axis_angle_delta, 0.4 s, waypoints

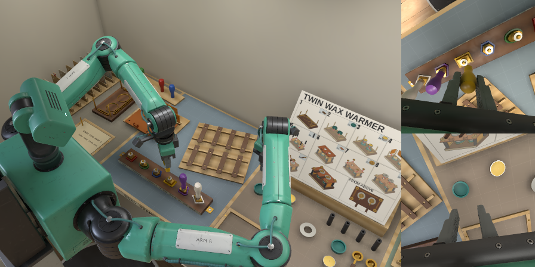R 603 -361 145, 0 0 -100, 0 -100 0, 32. L 394 -78 132, -1 0 -100, 48 88 0, 25. Base. Camera -100 -763 1166, 47 49 -73, 71 -70 -1

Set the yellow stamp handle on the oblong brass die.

right position: 0.0 0.1 0.0; rotation: -0.97 0.20 0.15 0.1
left position: -0.5 -1.0 -2.2; rotation: -0.05 -0.09 0.99 3.4; gripper: 1.5
base: 0.0 0.0 0.0
